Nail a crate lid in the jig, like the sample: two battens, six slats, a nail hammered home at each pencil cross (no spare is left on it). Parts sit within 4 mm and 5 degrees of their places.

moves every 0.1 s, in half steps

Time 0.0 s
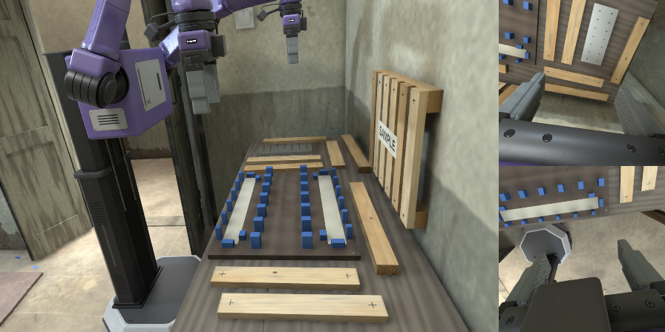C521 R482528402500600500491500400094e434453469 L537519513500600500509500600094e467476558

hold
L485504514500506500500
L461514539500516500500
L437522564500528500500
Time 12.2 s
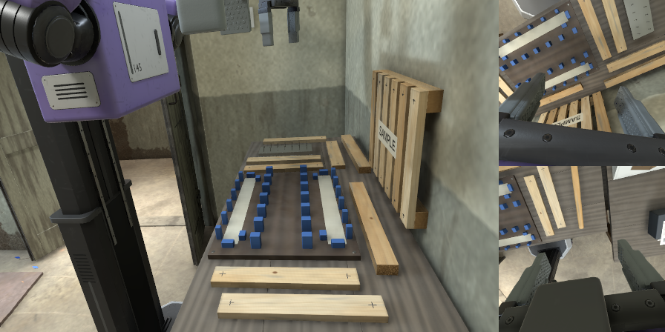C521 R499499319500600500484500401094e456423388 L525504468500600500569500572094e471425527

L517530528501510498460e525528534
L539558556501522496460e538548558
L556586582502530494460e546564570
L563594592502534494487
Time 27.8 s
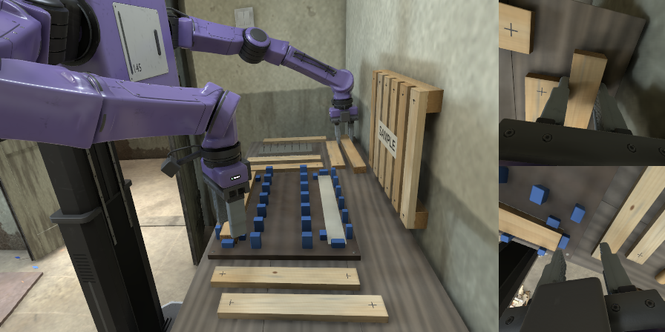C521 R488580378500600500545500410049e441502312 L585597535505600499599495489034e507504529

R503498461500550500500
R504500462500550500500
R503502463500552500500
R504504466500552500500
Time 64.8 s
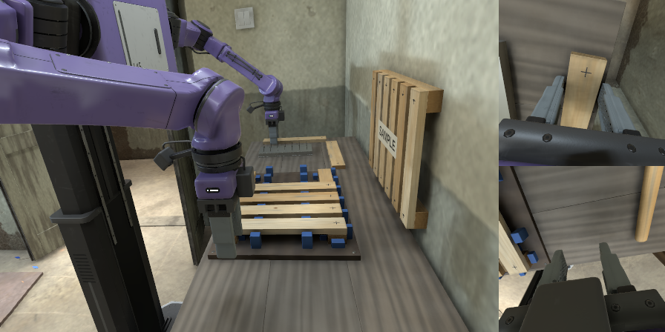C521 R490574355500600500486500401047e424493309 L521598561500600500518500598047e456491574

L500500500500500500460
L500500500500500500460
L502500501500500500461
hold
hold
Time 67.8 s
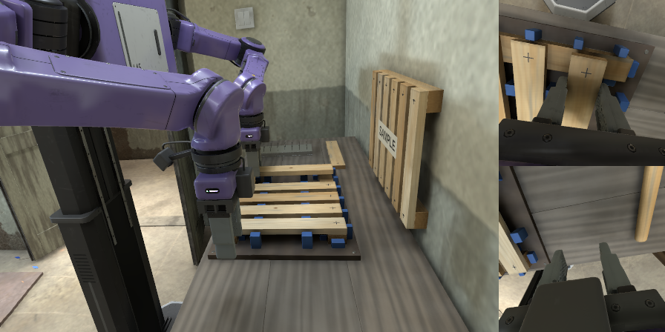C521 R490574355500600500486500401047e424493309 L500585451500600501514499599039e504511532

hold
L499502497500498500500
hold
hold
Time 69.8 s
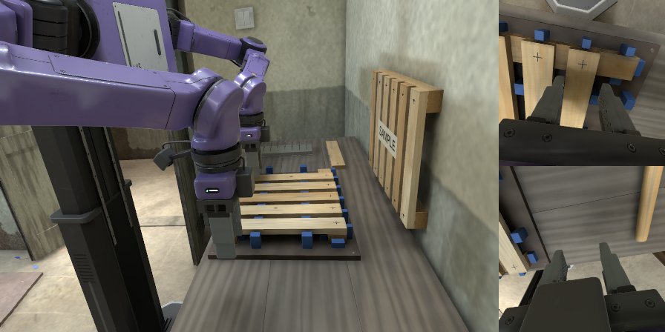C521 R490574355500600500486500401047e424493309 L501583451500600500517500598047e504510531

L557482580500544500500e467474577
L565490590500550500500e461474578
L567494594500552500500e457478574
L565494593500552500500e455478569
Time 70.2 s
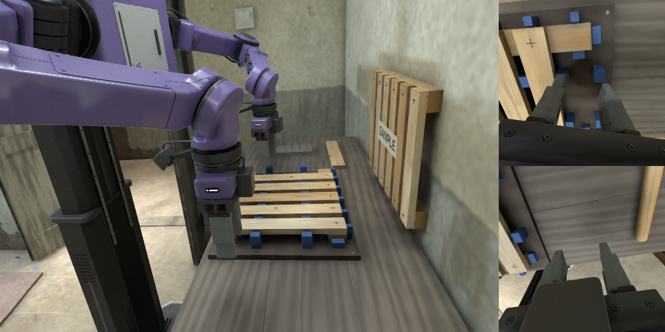C521 R490574355500600500486500401047e424493309 L511581464500600500542500591047e499506543

L565496593500552500500e456480562
L565494593500552500500e456478557
L567496594500552500500e459478550
L567494594501552498500e461480543
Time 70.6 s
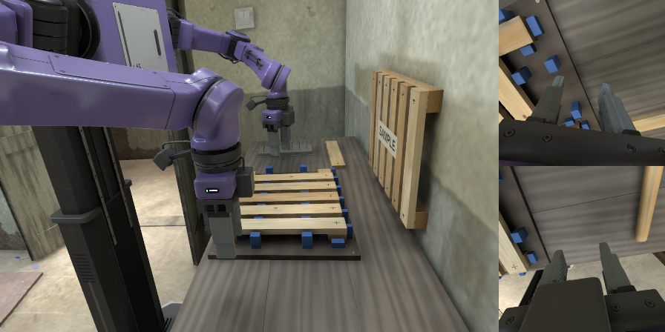C521 R490574355500600500486500401047e424493309 L521580479500600499566501575047e492503553

L568494592501552498500e462486537
L568494592501552498500
L567496594502552501500
L567496594500552500500
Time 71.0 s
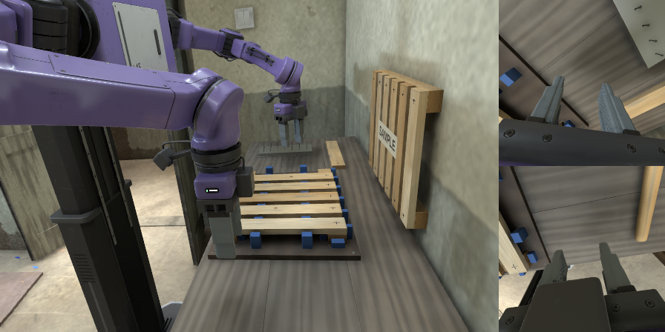C521 R489574355500600500486500401047e424493309 L532580494500600500584500554047e486500559

L567494594500552500500
L567494594501552498500
L567494594501552498500
L565494593501552498500
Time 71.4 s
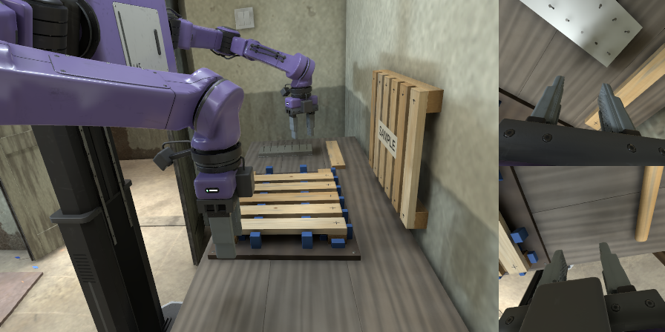C521 R490574355500600500486500401047e424493309 L543579508500600500596500528047e483498561

L565494593500552500500e492504504
L566494591500552500500e497506501
L567496587500552500500
L571500577501550498500
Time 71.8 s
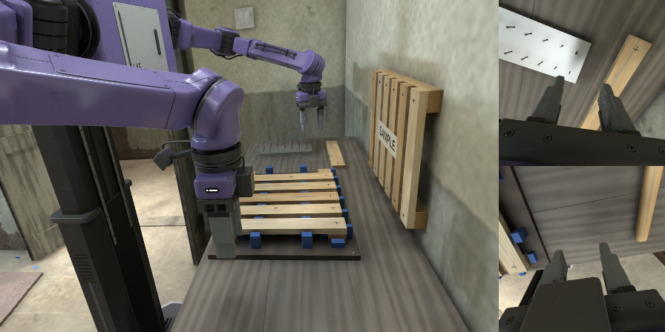C521 R490574355500600500486500401047e424493309 L553578522499600500600501500047e483499562

L587508557501540498500
L601524537501526498500
L592558517
L569588506
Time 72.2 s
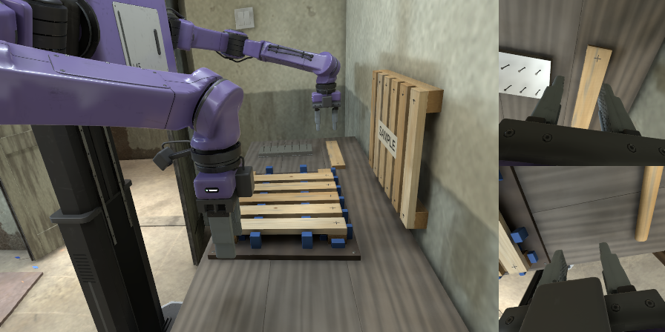C521 R490574355500600500486500401047e424493309 L567583529499600500599501486047e490501555

L537582499
hold
hold
L500506500
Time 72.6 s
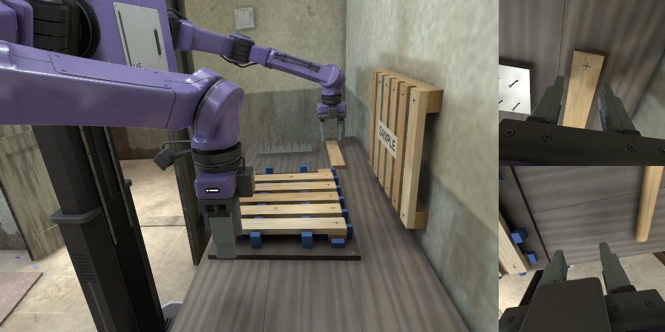C521 R490574355500600500486500401047e424493309 L571591528500600500599500486047e495506548

L500502500e497508501
hold
hold
hold
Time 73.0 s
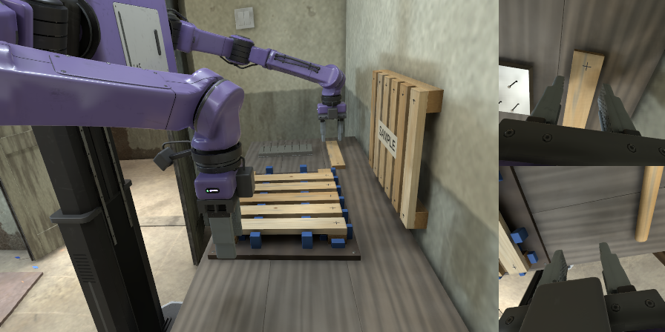C521 R490574355500600500486500401047e424493309 L571592528500600500599500486047e495507548

hold
L501524498
L502546497
L501548498
L501532498
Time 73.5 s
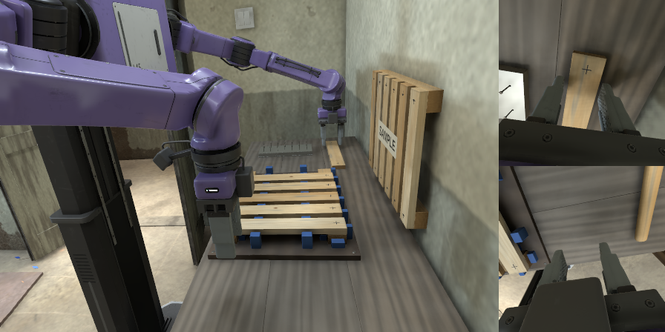C521 R489574355500600500486500401047e424493309 L571597528500600500599500486047e496509546

hold
hold
hold
L500500500500500500460
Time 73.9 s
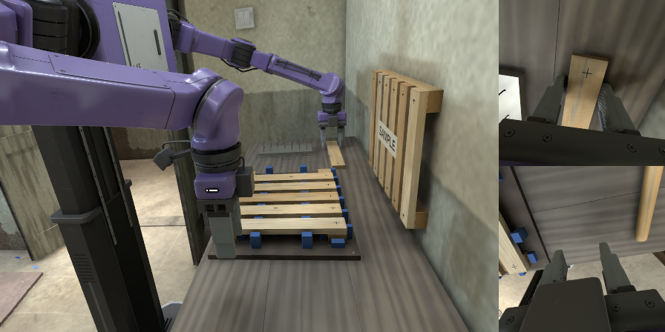C521 R489574355500600500486500401047e424493309 L571598528500600500599500486047e496509546

L502500501500500500460
L502500501500500500461
hold
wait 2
L498454499
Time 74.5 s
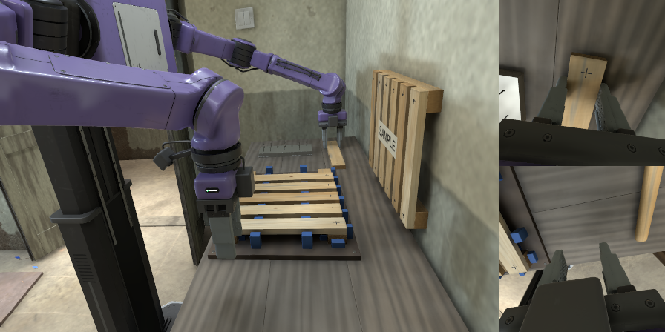C521 R490574355500600500486500401047e424493309 L571598528500600500599500486039e496509545

L498414496500498500500e486466531
L490396483500488500500
L478410465499478502500
L462442445499466502500
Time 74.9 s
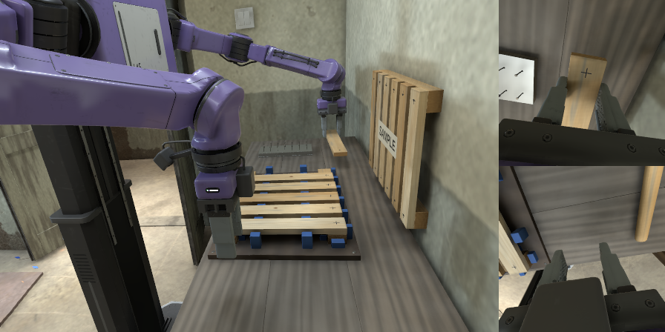C521 R490574355500600500486500401047e424493309 L570585526501600500600499490039e494504550

L451470433499458502500
L441490426499452502500
L433498428499450502500
L426498428499448502500e483496518
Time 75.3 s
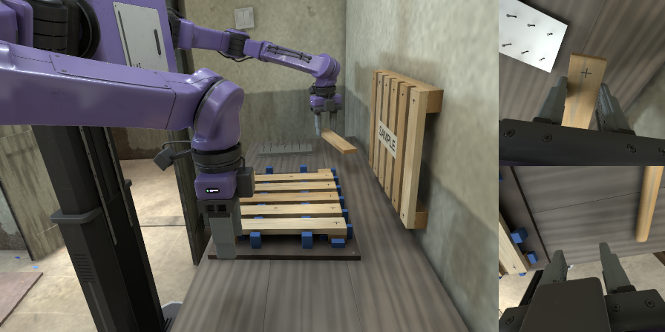C521 R490574355500600500486500401047e424493309 L562582515500600500599500514039e492501554

L422498430500448500500e479498520
L418500429499450502500
L418500429500450500500
L417500426499450502500
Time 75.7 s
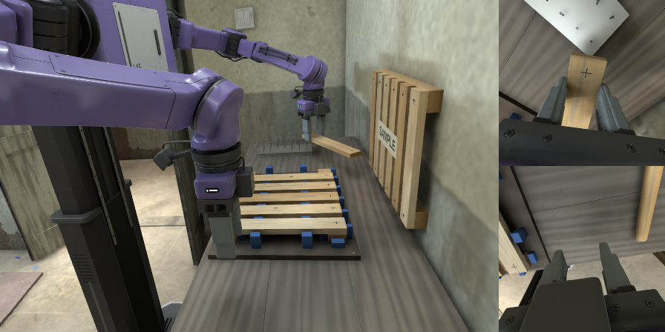C521 R490574355500600500486500401047e424493309 L549582504500600501591500541039e489500556

L417500426499448502500
L416498428497448501500
L416500428497450501500e499508497
L416500428500450500500
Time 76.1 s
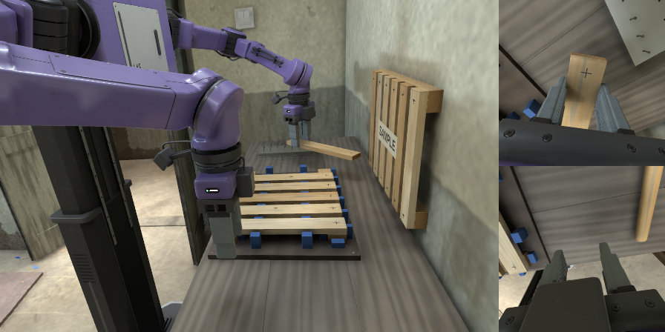C521 R490574355500600500486500401047e424493309 L536582493500600500576500565039e489500557

L416500428500450500500
L416500428500448500500
L416498428499448502500
L419498428499450502500
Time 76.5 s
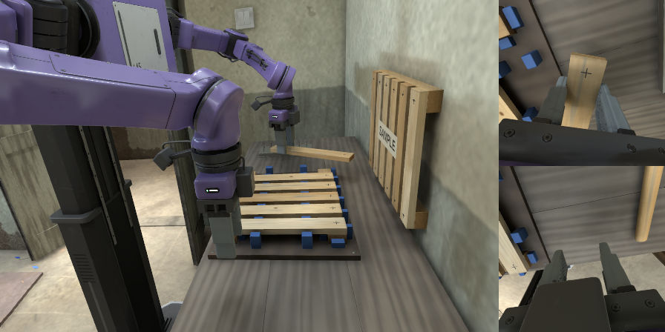C521 R490574355500600500486500401047e424493309 L523582482500600501556499583039e491501555

L418498429499450502500e525514471
L418500429500450500500e527518468
L418504429500450500500e529524461
L426518435498454499500
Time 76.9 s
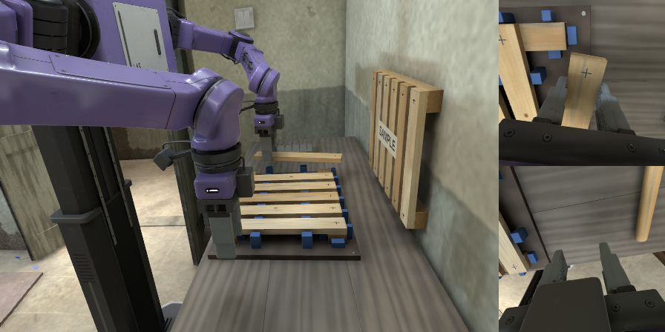C521 R490574355500600500486500401047e424493309 L510582470500600501531500595039e495504549

L438532446498462499500
L457532463497474501500
hold
hold
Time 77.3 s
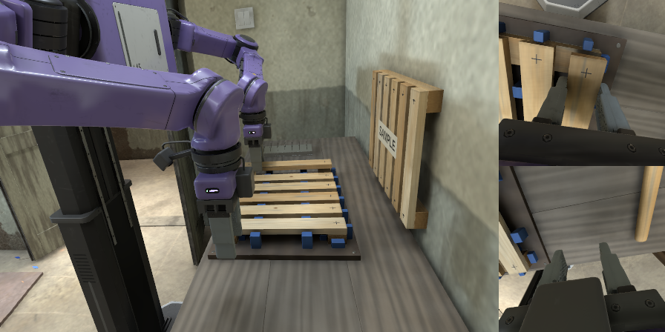C521 R490574355500600500486500401047e424493309 L502586463500600500514500599039e498508544

hold
hold
hold
L500514500501500498500
